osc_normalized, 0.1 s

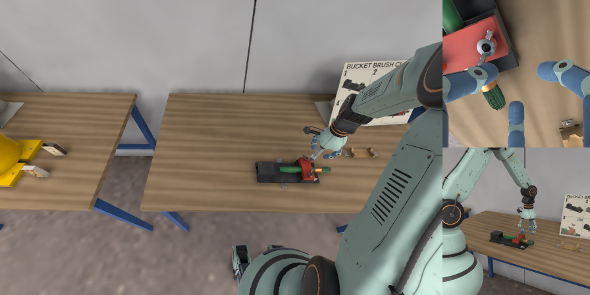R 409 -186 85, 0 0 -100, 64 -77 0, 46, tips 0 -29 146, 27 16 146, -28 16 147. Base. Camera 42 210 699, 54 0 -84, 0 -100 0

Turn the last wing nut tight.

[-0.020, 0.063, -0.001, 0.000, 0.000, 0.000, 0.34, 0.000, 0.000, 0.000, 0.000, 0.000, 0.000, 0.000, 0.000, 0.000, 0.000, 0.000, 0.000]
